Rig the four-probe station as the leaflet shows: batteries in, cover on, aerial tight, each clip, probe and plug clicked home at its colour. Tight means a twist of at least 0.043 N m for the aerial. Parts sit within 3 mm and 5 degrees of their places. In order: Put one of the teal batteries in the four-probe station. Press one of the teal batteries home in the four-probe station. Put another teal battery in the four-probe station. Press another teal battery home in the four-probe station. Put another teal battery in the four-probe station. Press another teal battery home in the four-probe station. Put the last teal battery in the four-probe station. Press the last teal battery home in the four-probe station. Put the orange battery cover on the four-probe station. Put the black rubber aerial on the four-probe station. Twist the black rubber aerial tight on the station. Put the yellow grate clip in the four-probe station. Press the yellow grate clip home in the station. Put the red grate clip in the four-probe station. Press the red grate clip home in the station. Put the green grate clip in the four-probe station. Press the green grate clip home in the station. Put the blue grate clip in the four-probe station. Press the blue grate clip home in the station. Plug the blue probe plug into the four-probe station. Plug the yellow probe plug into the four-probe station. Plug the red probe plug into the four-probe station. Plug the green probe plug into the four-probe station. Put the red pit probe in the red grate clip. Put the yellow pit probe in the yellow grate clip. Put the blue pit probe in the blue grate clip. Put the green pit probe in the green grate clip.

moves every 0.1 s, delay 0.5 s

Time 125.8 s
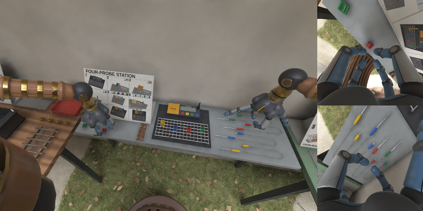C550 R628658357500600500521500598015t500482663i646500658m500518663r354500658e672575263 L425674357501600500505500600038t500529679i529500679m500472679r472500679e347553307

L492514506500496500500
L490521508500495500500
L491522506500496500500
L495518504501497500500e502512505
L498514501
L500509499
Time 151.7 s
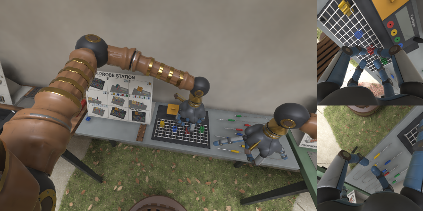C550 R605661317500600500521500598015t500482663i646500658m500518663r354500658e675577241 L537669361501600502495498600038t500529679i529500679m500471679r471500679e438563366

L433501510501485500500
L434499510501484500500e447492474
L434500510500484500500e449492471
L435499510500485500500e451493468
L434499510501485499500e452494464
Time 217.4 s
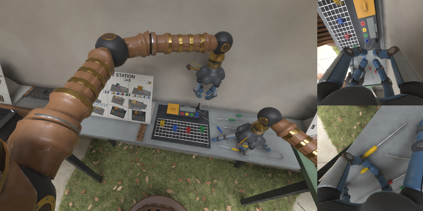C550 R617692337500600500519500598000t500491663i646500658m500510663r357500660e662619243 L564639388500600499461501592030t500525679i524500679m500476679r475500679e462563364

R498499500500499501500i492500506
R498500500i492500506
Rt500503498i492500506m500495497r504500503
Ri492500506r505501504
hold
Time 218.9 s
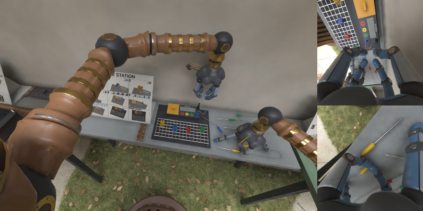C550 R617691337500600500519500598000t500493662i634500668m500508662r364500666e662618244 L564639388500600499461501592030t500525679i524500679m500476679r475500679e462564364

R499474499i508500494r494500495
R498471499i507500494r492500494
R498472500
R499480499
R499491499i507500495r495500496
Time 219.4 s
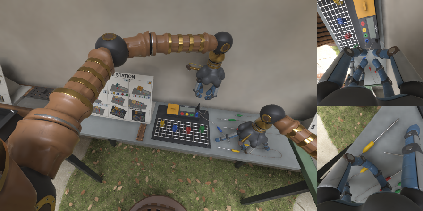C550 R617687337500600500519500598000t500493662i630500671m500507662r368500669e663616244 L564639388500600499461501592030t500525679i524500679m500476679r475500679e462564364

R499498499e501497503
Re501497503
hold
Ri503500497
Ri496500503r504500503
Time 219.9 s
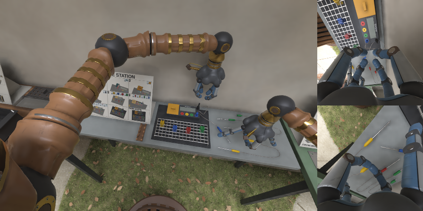C550 R617674337500600500519500598000t500493662i633500668m500507662r365500667e665611245 L564639388500600499461501592030t500525679i524500679m500476679r475500679e462564364

Ri491500507
Ri491500506r504500503
Ri492500505r503500502
Ri492500505
Ri491500505r502500501
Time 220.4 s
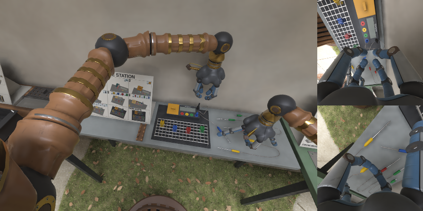C550 R617674337500600500519501598000t500493662i638500665m500507662r364500666e665610246 L564639388500600499461501592030t500525679i524500679m500476679r475500679e462564364

Rr503500502
hold
hold
R497498501500494497500
R495496503501487494500
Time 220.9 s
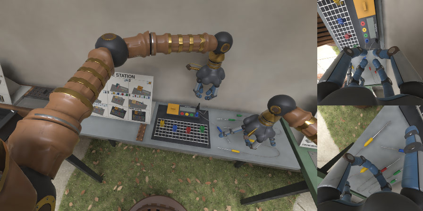C550 R617674337500600500519501598000t500493662i624500674m500507662r370500671e665610246 L564639388500600499461501592030t500525679i524500679m500476679r475500679e462564364

R492494505501478491500
R489493507501472487500
R489488508503470484500e504470531
R489484507506469482500e504468526
R489480506509470480500e505468520
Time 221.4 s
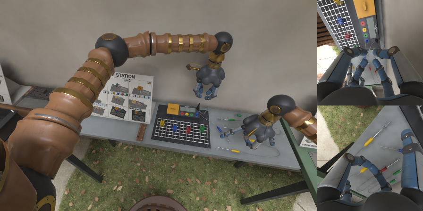C550 R616674338503600500512500599000t500493662i618500677m500507662r373500672e666608248 L564639388500600499461501592030t500525679i524500679m500476679r475500679e461564364

R489477506512471480500e504468516 L500498498
R489476506513471480500 L508497497
R490477506514473480500e502468512 L518496496
R491480506517479481500e501470514 L528495494501500500500
R491483506520485484500e498485513 L535493493
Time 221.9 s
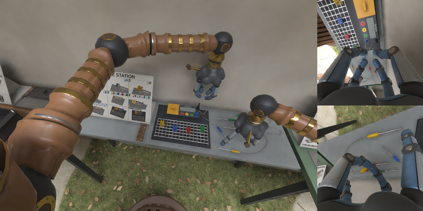C550 R612668343528595515459498591000t500493662i618500677m500507662r373500672e668592261 L564639388500600499461501592030t500525679i524500679m500476679r475500679e462563364

R490485506522488486500e497499511 L538492492
R491487506522488486500 L540492492
R491488506522488486500 L541492492
R490491508523490486500 L541493492e548497478
R488495511524492487500 L540493492
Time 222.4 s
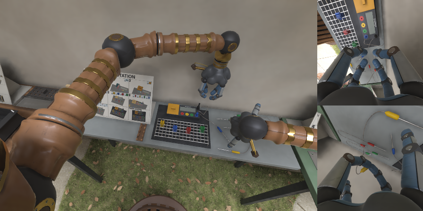C550 R608655348543571556421500561000t500492662i618500677m500507662r373500672e669577269 L574638387500600500461500592030t500525679i524500679m500476679r475500679e474563362

R489498513524494489500 L536492491
R493500517521496491500e489530509 L527493488
R497501520515497494500e495528494 L515495484
R503501521507499497500e501520485 L501497481
R507500520e504515481 L492499479
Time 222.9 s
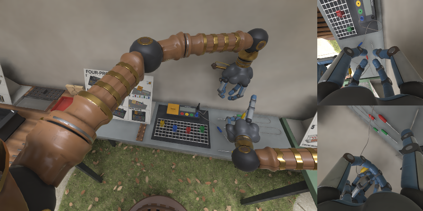C550 R603647354541529587409500542000t500492662i618500677m500507662r373500672e665583277 L597633383500600499461500592030t500525679i524500679m500476679r475500679e499561351

R507499519e505513479 L489499481
R507500516e504512480 L492501484500500500500
R506500510e502510484 L495505489
R503500504e502507489 L497509493
Re501504494 L498510498
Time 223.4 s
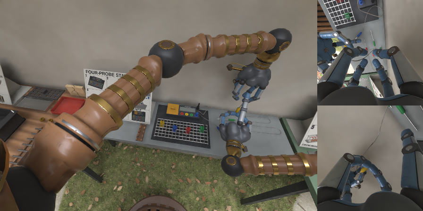C550 R601647364537500593407500537000t500492662i618500677m500507662r373500672e662596275 L606632375500600500461500592030t500525679i524500679m500476679r475500679e503560349

L498509499
R499499500 L498506499
L498504499
hold
Lm501499500
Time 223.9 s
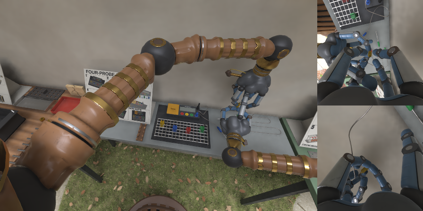C550 R604647370537500593407500537000t500492662i618500677m500507662r373500672e663601268 L604635369500600501460499592029t500525679i524500679m500476679r475500679e500562351

hold
hold
hold
hold
L498498499
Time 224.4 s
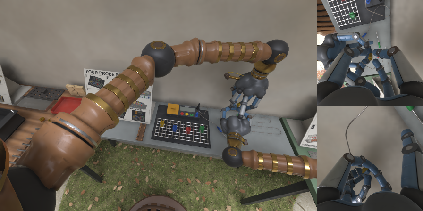C550 R604647370537500593407500537000t500492662i618500677m500507662r373500672e663601268 L604638370500600500460500592029t500525679i524500679m500476679r475500679e500563351

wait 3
L500499499t500496500i495500500m500505500r505500500
L501500500
Lt500495500i494500500m500505500r506500500
L499499500t500495501i494500500m500506500r506500500
Lt500496501i494500500m500506500r506500500
Lt500495500i494500500m500506500r506500500
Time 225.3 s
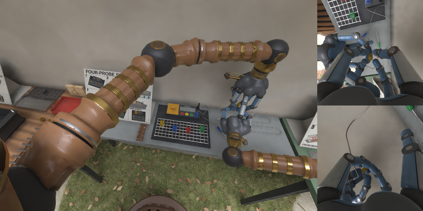C550 R604647371537500593407500537000t500492662i618500677m500507662r373500672e663601268 L604637370500600500460500592030t500524679i524500679m500475679r476500679e500563350

Lt500494499i494500499m500506499r506500499
Lt500494499i498500499m500506499r504500499
Lt500497498i495500497m500505497r505500497
Lt500493496i488500494m500511494r512500494
Lt500489494i482500491m500516491r517500491
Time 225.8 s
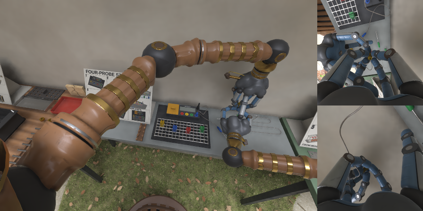C550 R604647371537500593407500537000t500492662i618500677m500507662r373500672e663601268 L604638370500600500460500592014t500517680i516500680m500483680r484500680e501563350

Lt500488494i481500490m500518490r518500490
hold
hold
Rt500496501i525500483m500505501r486500490 Lt500487492i479500488m500520488r521500488
Rt500489501i526500482m500512501 Lt500482489i472500482m500527483r528500482
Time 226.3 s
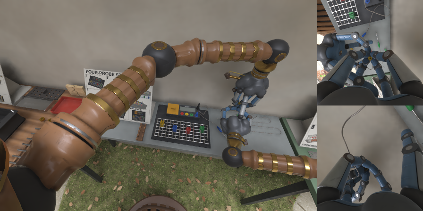C550 R604647371537500593407500537000t500492662i618500677m500507662r373500672e663601268 L604638370500600500460500592008t500514679i514500680m500486679r486500680e501563350

Rt500487501i521500485m500514501 Lt500481488i471500481m500528482r529500481
Rt500493500i510500491m500508501r493500494
Rt500499500m500502501r493501494 Lm500528481
Rr492501494
R499499498m500499500r490501492 L498499499
R498501496r489500491 L498494499
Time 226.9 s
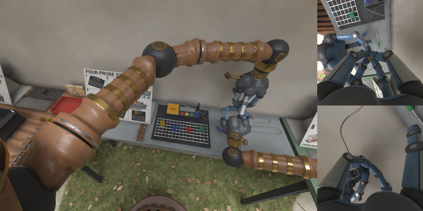C550 R604647371537501593407500537008t500485663i639500663m500514662r365500666e663601268 L604638370500600500460500592007t500513679i513500680m500487679r487500680e501563350

R496504493r489500490 L498488499
R494504488r490500491e499514488 L499485499
R492502483r496500496e499521477 L499485499
R489500474r500500499e499517479 L499490498
R486499468r502500502e498518476
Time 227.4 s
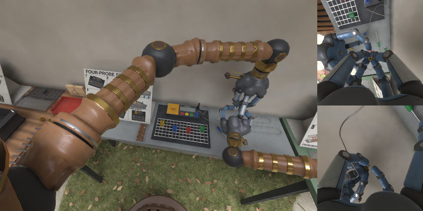C550 R604647370537501593407500537017t500482663i646500657m500518663r361500664e663601267 L604637370500600501461499592007t500513679i513500680m500487679r487500680e501563350

R487500471r502500502e497521472 L498499499
R490500478e498515479
R494499488e499506491
R497499496
hold
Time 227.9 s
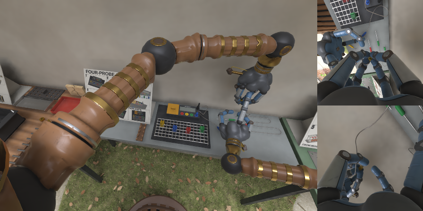C550 R600649361537501593407500537017t500482663i646500657m500518663r353500656e663611257 L604631370500600500460500592007t500513679i513500680m500487679r487500680e501560350

hold
hold
hold
hold
hold
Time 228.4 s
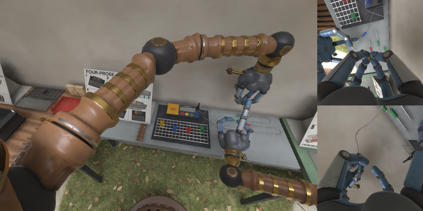C550 R597649353537501593407500537017t500482663i646500657m500518663r354500657e662615252 L604631370500600500460500592007t500513679i513500680m500487679r487500680e501560350

L494489501
L488478502500499500500
L481465504500498500500e485483506
L473458506500497500500e480477508
L461462509500497500500e467480513
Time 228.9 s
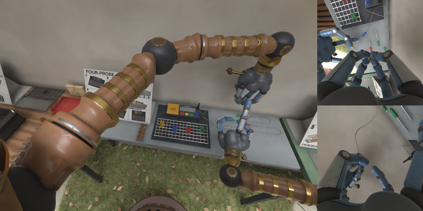C550 R597649353537500593407500537017t500482663i646500657m500518663r354500657e662615252 L604631370500600500460500592007t500513679i513500680m500487679r487500680e501560350

L450475512500497500500e456488517
L443487516499497500500e450495518
L440496517499497500500e447499516
L439503516499497501500e447503513
L442509514499496501500e450506510
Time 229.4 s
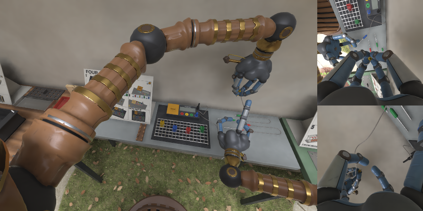C550 R597649353537500593407500537017t500482663i646500657m500518663r354500657e662615252 L592614373500600502457499590007t500513679i513500680m500487679r487500680e488550356

L456527511499496500500e461514507
L471545507499497500500e475524505
L482557504500497501500e486532504
L487559503500497501500e492534503
L488560502500497500500e492533502
